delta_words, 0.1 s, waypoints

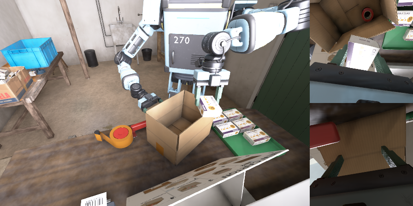R 17 495 591, 67 21 -72, 73 -1 68, 100. L 192 329 447, -1 98 -21, 100 2 5, 65. Base. Camera 586, -1 59 81, 100 2 0

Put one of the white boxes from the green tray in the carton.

R right 0 L left 50 away 20 cw 22 close 10 B500500500
